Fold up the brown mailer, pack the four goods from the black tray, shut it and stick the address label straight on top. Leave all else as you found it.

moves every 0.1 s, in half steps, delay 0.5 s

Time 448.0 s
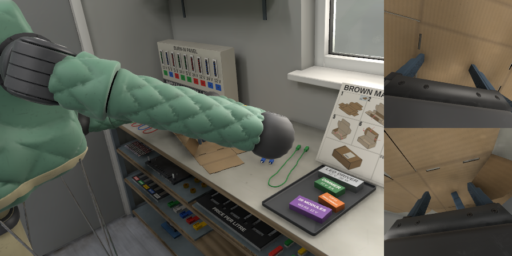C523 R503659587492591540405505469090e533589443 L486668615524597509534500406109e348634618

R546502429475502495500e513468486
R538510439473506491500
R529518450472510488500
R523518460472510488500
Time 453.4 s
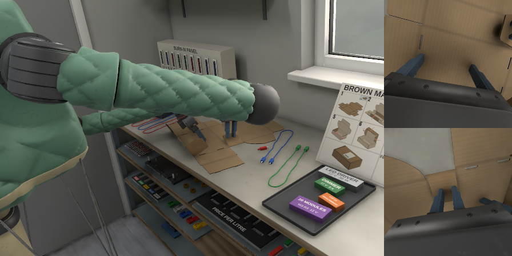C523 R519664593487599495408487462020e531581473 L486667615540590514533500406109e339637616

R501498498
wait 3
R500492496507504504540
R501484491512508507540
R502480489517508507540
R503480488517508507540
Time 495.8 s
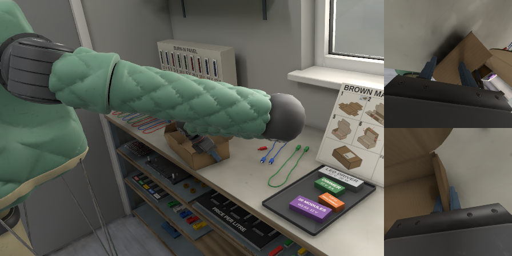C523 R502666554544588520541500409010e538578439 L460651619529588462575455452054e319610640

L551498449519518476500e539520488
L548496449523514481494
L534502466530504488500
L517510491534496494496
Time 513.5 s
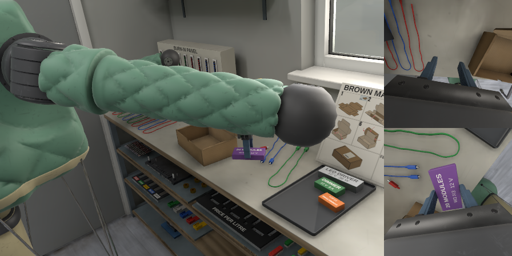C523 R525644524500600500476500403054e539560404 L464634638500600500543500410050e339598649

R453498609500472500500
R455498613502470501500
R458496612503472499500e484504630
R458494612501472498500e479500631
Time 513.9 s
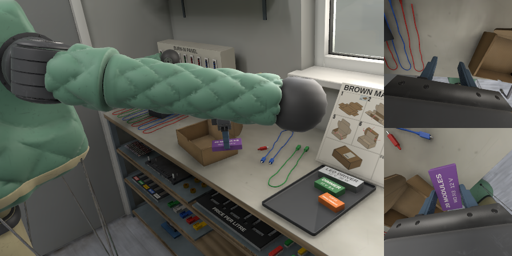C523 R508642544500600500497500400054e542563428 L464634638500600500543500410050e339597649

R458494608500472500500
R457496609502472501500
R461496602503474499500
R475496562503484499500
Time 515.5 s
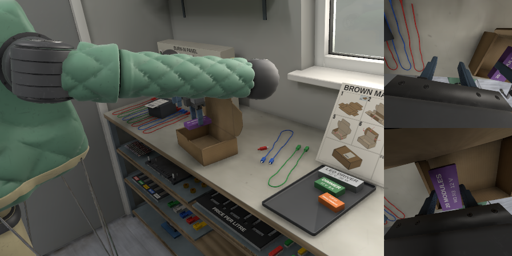C523 R486642598501600500543500410054e533566483 L464634638500600500543500410050e339597649

R498552496
R499530497500500500510
R499508497500500500508
R499498497
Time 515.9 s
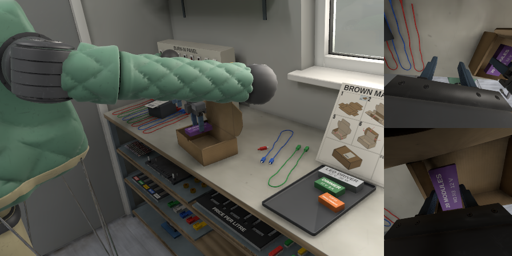C523 R486655597500600499543499410054e530573483 L464634638500600500543500410050e339597649

hold
hold
hold
hold
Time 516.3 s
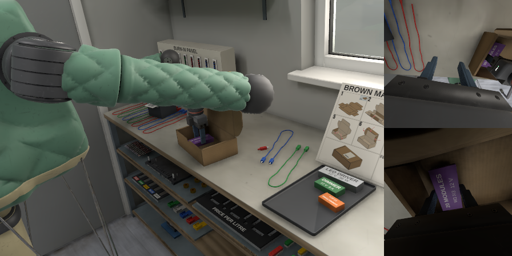C523 R486665597500600499543499410054e529577483 L464634638500600500543500410050e339597649

hold
hold
hold
R503498495
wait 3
R499444497
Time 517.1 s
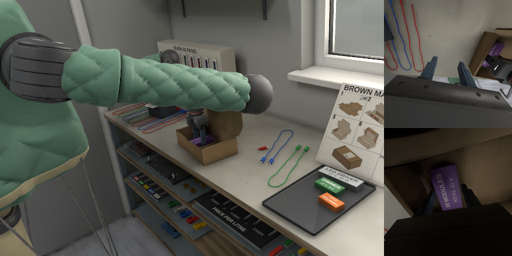C523 R486665597500600499543499410062e529577483 L464634638500600500543500410050e339597649

R499394495
R505380480503504499500
R514406457500512500497
R529442422500522500500
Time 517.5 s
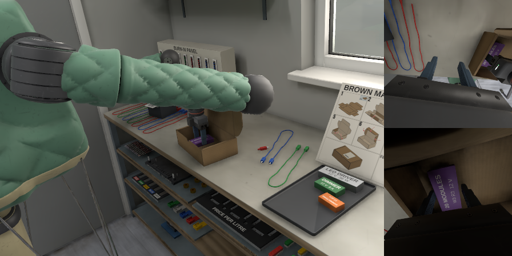C523 R486665597500600499543499410062e529577483 L464634638500600500543500410050e339597649

R538478395500530500500
R544498380499534502500
R542498384499534502500
R542500381500534500500 L498498499
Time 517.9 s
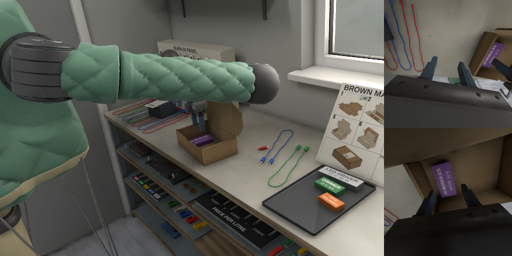C523 R488644593500600500539500408059e534566477 L464634638500600500543500410050e339597649

R541498383498532499500
R546500381498534499500
R551500389500534500500
R566502395500534500500
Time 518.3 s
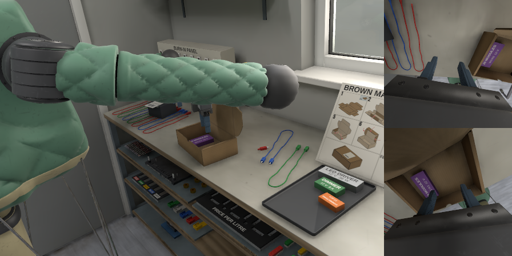C523 R497642569500600500516500401059e540565453 L464634638500600500543500410050e339597649

R576502405500532500500e491484404
R583504409500534500500e488482410
R587504410500534500500e484484412
R587504410500534500500e481486417
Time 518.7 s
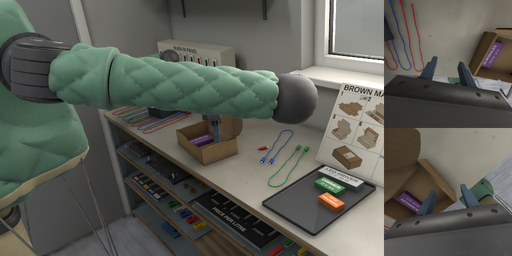C523 R507642544500600500491500400059e541564425 L464634638500600500543500410050e339597649

R585502413498534499500e481488426
R584504412498534499500e479488432
R582506411500532500500e479484437
R582506411500532500500
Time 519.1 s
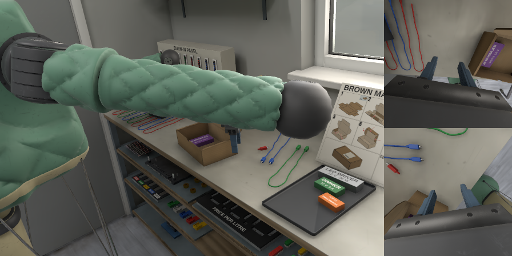C523 R525643524500600500466500406059e539559402 L464634638500600500543500410050e339598649

R584506412500534500500
R584506412498534499500
R585504410499534497500
R585504410501534498500
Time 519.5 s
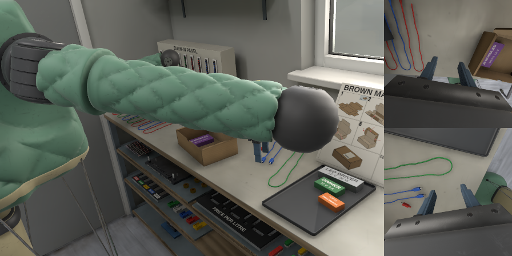C523 R543645505500600500444500417059e533555384 L464634638500600500543500410050e339598649

R582504411500532500500e485488470
R580504415498532499500e488488477
R578502418499532497500e491492483
R546502448500520500500
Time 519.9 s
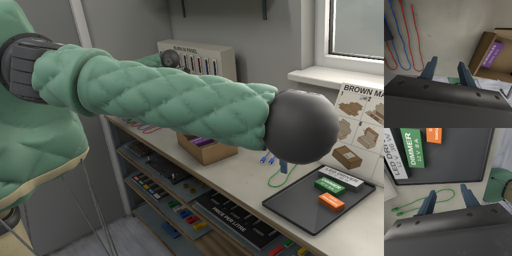C523 R562647486500600499425500434059e528552371 L464634638500600500543500410050e339598649

R515496483500506500500
hold
hold
hold
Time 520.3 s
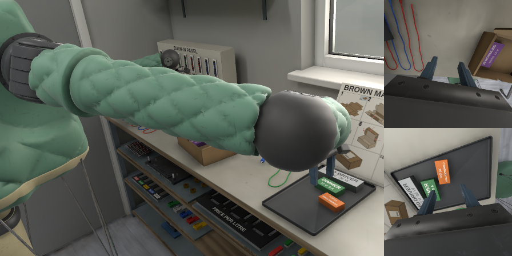C523 R580648467500600499411500455059e523549363 L464634638500600500543500410050e339598649

hold
hold
hold
R496498502
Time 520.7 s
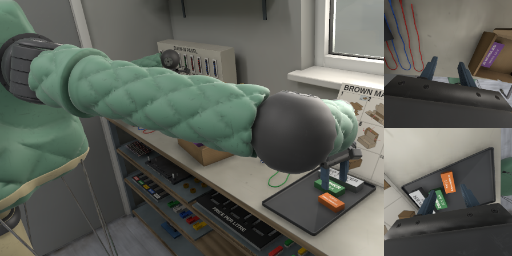C523 R582648465500600500410499457059e523549362 L464634638500600500543500410050e339598649

R495496504
hold
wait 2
R494536503
R493572505501500498500
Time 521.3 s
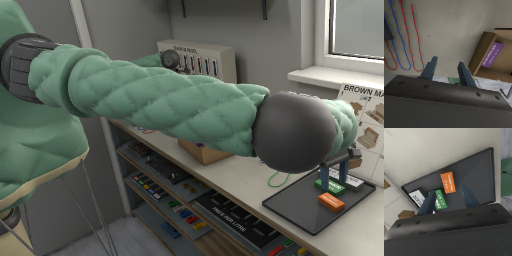C523 R582649465500600500410500457059e523549362 L464634638500600500543500410050e339598649

R493578505
R497558501
R497530501
hold
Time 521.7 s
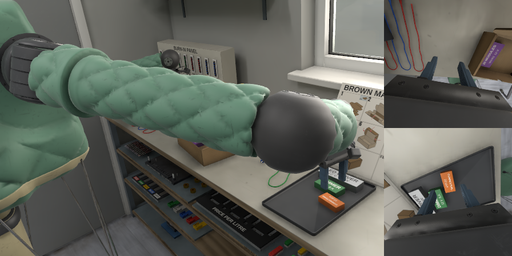C523 R582651466500600500410500457059e523550363 L464634638500600500543500410050e339598649

R497494501
R497494501500500500474
hold
hold
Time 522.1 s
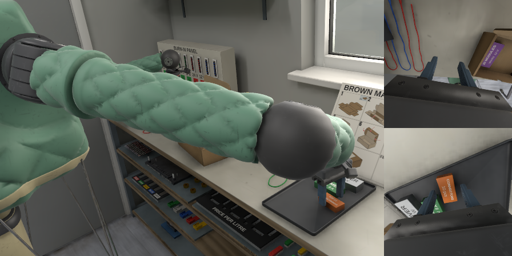C523 R581665466500600500410500457059e525555366 L464634638500600500543500410050e339598649

hold
R497496501500500500496
hold
hold
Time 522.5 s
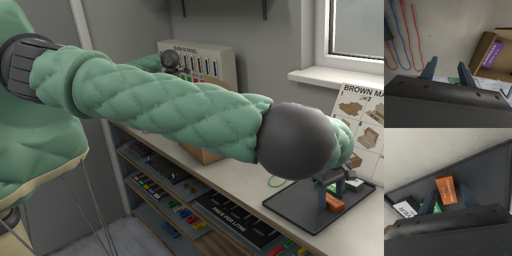C523 R581665466500600500410500457036e525555366 L464634638500600500543500410050e339598649

R491448508
R479404520
R457398542
R433424563e515492522
R421454579e523500539
R417480586500500500500
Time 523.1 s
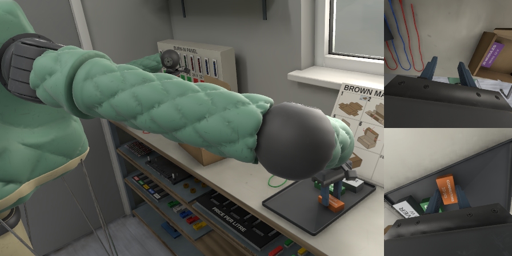C523 R581662467500600500410500457035e524554366 L464634638500600500543500410050e339598649

R413494590
R415496587
R411496589
R410494587e531524578
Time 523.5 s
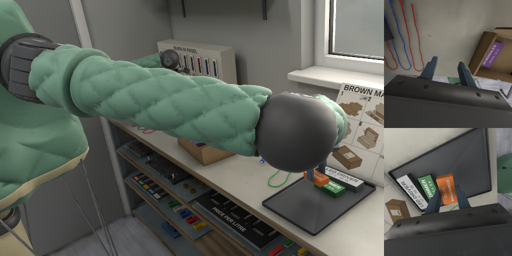C523 R569645479500600500410500457035e526550367 L464634638500600500543500410050e339597649

R410494587e531524583
R415494587e528530588
R411496589e526532594
R415494587e524526597
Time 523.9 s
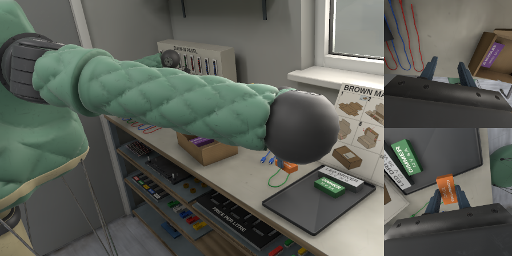C523 R551645499501600500410500457035e531555378 L464634638500600500543500410050e339598649

R412494588
R413492586
R413492586
R412490588
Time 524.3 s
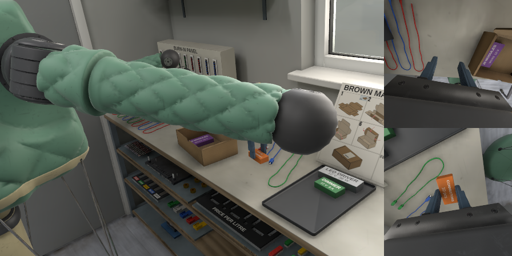C523 R532644518500600500410500457035e536560395 L464634638500600500543500410050e339598649

R417494591
R423496592e498524622
R428498595e495518624
R434496589e488522616
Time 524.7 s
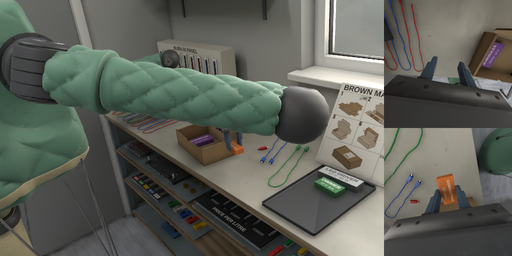C523 R513643537500600500410500457035e540566415 L464634638500600500543500410050e339598649

R459496555
R484496519
hold
hold
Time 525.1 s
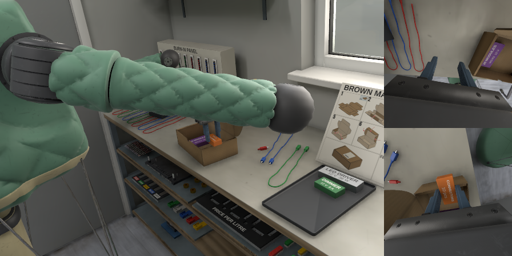C523 R496643557500600500410500457035e540571440 L464634638500600500543500410050e339597649

R499498497
hold
hold
hold
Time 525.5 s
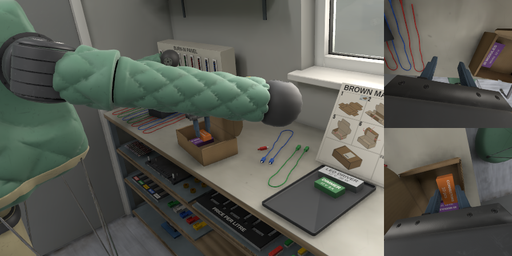C523 R491643565500600500410500457035e539573449 L464634638500600500543500410050e339597649

R500496496
R502496492
hold
hold
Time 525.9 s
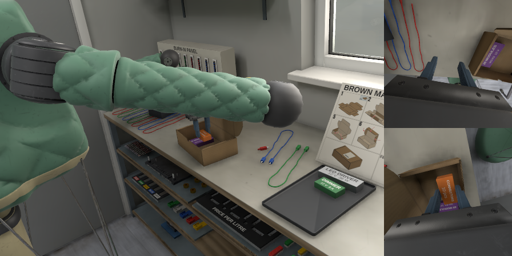C523 R491643565500600500410500457035e539573449 L464634638500600500543500410050e339597649

hold
R500534500
R500572500
R501588498
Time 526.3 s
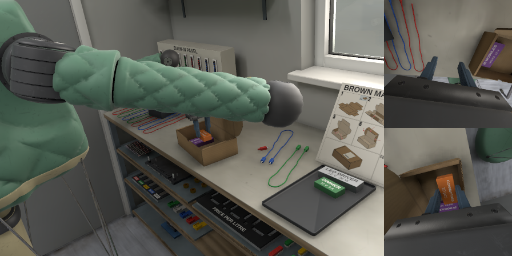C523 R491643564500600500410500457035e539573448 L464634638500600500543500410050e339597649

R501578498
R499564495
R499540497500500500510
R499518497500500500508
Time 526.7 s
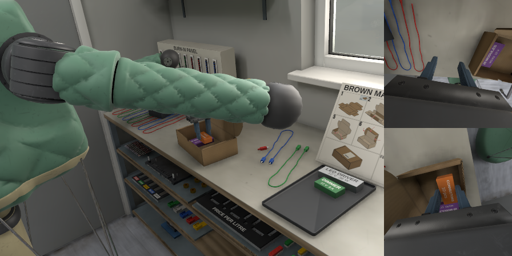C523 R491651565500600500410500457035e537577449 L464634638500600500543500410050e339598649

hold
hold
hold
hold
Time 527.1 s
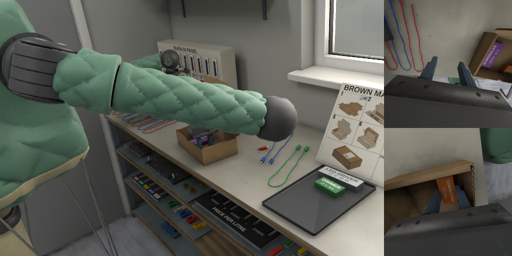C523 R491665565500600499410500457035e535583449 L464634638500600500543500410050e339597649

R499444497
R501392494e519450499
R515380479e523442481
R529408454500498500506e521450457
R549448424
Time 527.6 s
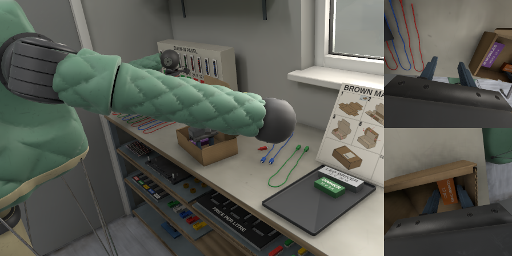C523 R491665565500600500410500457043e535584449 L464634638500600500543500410050e339598649

R566482402500496500500
R579500396500496500500
R584504399500494500500
R589504404
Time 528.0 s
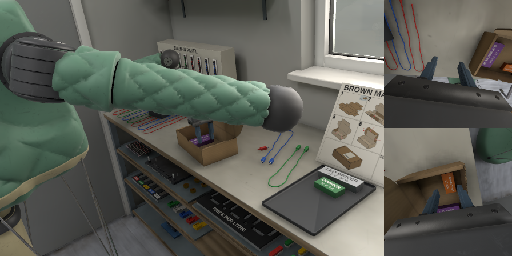C523 R494644560501600500410500457043e539572443 L464634638500600500543500410050e339597649

R588504408500496500500e491470409
R598504416500496500500
R602504428500494500500
R613504436
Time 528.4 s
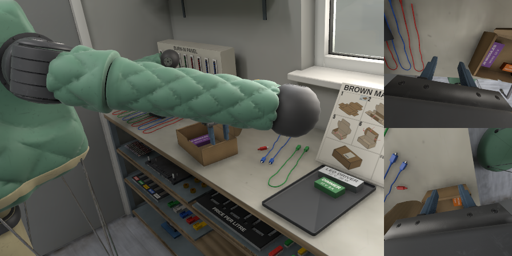C523 R511643539501600500411501454049e540566418 L464634638500600500543500410050e339598649

R616504447500496500500
R620504452500494500500
R616504452
R616502452498496499500e500490496
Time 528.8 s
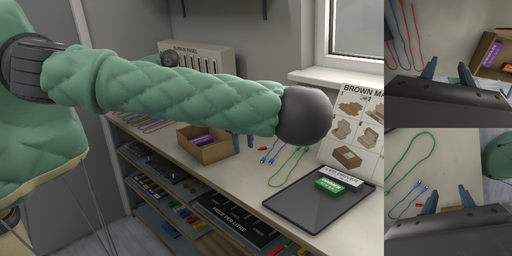C523 R532644522500600500413500450049e537560398 L464634638500600500543500410050e339598649

R613502453498496499500e504488505
R618502453499496497500
R616504452501496498500
R616502452501494498500
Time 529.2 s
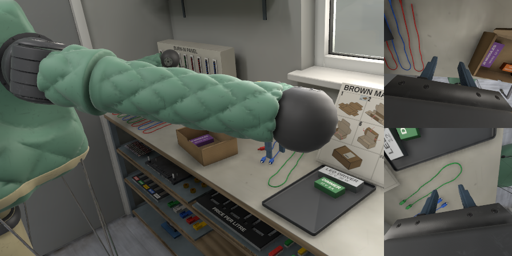C523 R558646510499600500415500448049e535558390 L464634638500600500543500410050e339598649

R607500456
R567498472
R520498493
hold
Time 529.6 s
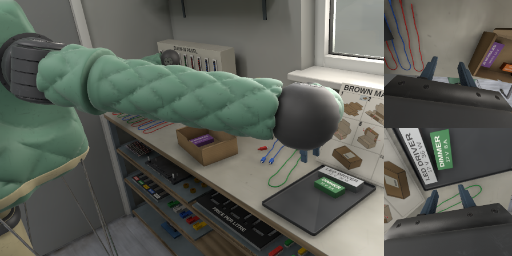C523 R584647500500600500417500445049e535555388 L464634638500600500543500410050e339598649

R495496501498498499500
hold
hold
hold
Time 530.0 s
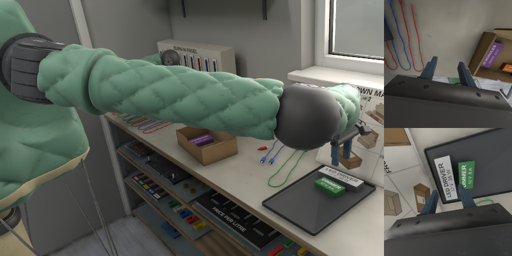C523 R599648494500600500418500443049e535556389 L464634638500600500543500410050e339598649

hold
R495494501
R494494503
hold
hold
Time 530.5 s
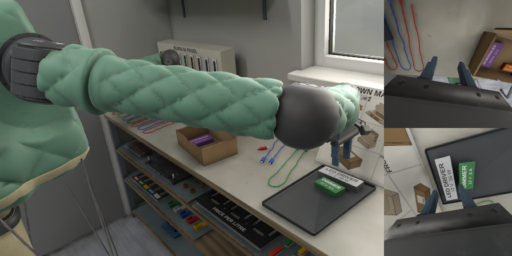C523 R599648494500600500418500443049e536556389 L464634638500600500543500410050e339598649

hold
R500538500
R503578499
R500582500
R500558500501502498500
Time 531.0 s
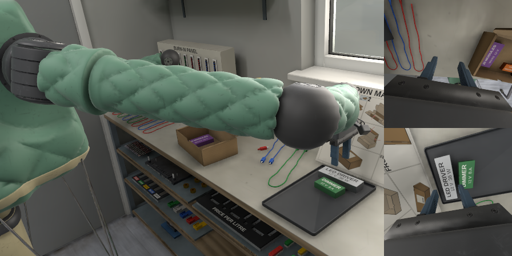C523 R599648494500600500418500443049e536556390 L464634638500600500543500410050e339598649

R497530501
hold
hold
R498494499500500500490
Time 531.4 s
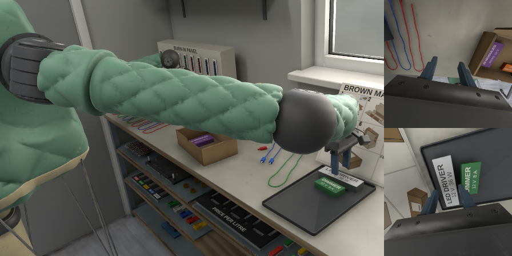C523 R599661494500600500418499443049e536561393 L464634638500600500543500410050e339598649

R498496499
hold
hold
hold
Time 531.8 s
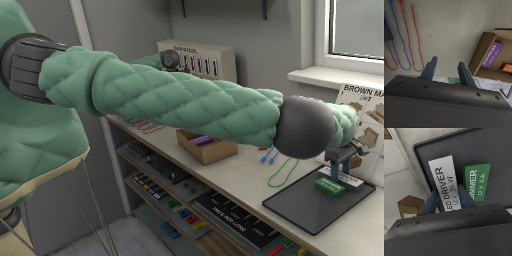C523 R599665494500600500418500443049e535563394 L464634638500600500543500410050e339597649

R497498501500500500496
hold
hold
R485448505500494500500e505482503
R471404511500488500500e504462489
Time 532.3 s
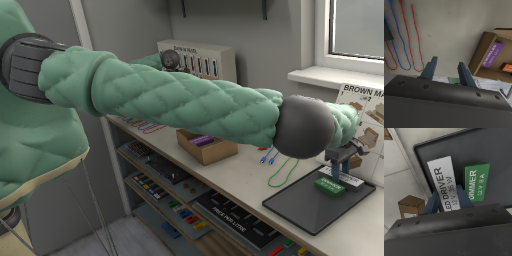C523 R599665494500600500418500443042e535563394 L464634638500600500543500410050e339598649

R443392522501480498500
R414416533500470500500
R394448542500466500500
R388476546500466500500
R381490549499466502500
R384494548499468502500e509508528
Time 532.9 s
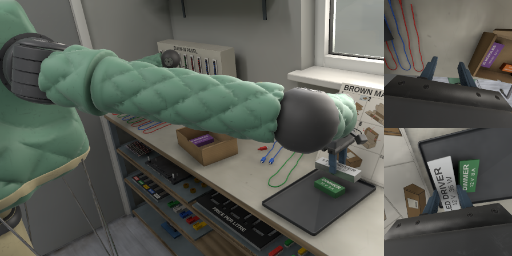C523 R593651497500600500423501437042e535556389 L464634638500600500543500410050e339597649

R381494549500468500500e510508534
R380492548500466500500e511510537
R382492544500468500500e511516541
R382492547500468500500e513516549
